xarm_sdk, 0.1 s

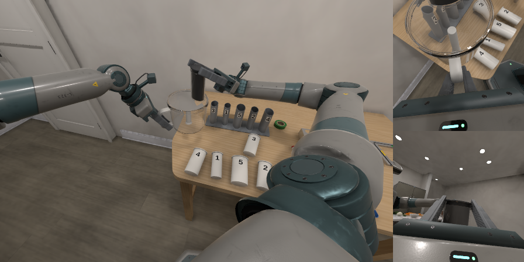R 516 -393 366, 20 84 50, 97 -24 1, 75. L 549 -263 155, -11 -49 -87, -97 24 -1, 22. Camera 119 -58 552, 56 -47 -68, -64 -77 0
right.set_servo_cartesian([515.9, -393.2, 366.1, 1.7, -59.9, -105.5])
right.set_gripper_position(501)
left.set_servo_cartesian([549.1, -262.9, 154.7, -179.5, -30.0, -104.1])
left.set_gripper_position(145)

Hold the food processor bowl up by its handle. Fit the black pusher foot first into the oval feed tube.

right.set_servo_cartesian([515.8, -392.1, 357.3, 1.8, -60.0, -105.5])
right.set_gripper_position(436)
left.set_servo_cartesian([548.8, -262.9, 156.5, -179.4, -30.9, -104.2])
left.set_gripper_position(0)
